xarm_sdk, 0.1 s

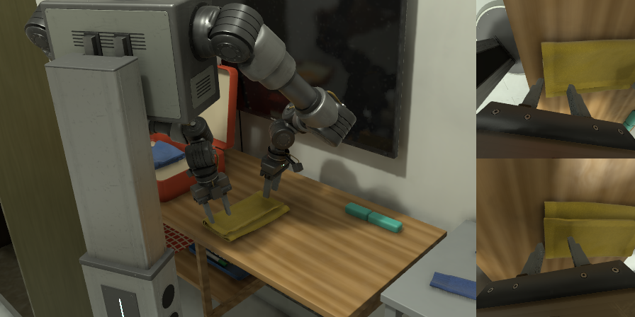R 421 -179 823, -1 22 -98, -99 14 4, 46. L 235 -84 823, 7 -18 -98, 77 -62 16, 46. Base. Camera -1048 -781 1727, 81 39 -44, 40 -91 -7
right.set_servo_cartesian([421.1, -178.9, 823.3, 177.7, 12.2, -98.5])
right.set_gripper_position(359)
left.set_servo_cartesian([235.4, -84.2, 823.3, 170.5, 5.6, 50.4])
left.set_gripper_position(357)
base.move(0.0, 0.0, 0.0)

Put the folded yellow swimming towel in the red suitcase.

right.set_servo_cartesian([422.8, -175.4, 821.1, 175.2, 13.6, -105.9])
left.set_servo_cartesian([236.2, -80.8, 820.8, 171.2, 6.8, 57.7])
